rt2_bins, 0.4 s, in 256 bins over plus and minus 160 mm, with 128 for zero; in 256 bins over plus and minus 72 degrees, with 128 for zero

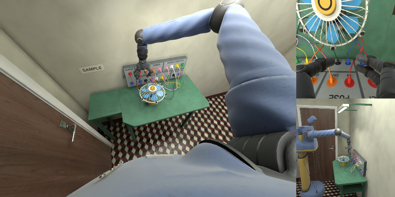R 851 -132 231, 10 0 -99, -1 100 -1, 57, tips 0 -40 165, 15 38 166, -15 39 166. Base. Head -12 53. Camera 132 -21 853, 59 -13 -80, -22 -98 0

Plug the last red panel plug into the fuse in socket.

0 45 105 138 126 132 138 160 128 128 128 128 128 128 128 128 128 128 128 128 128 128
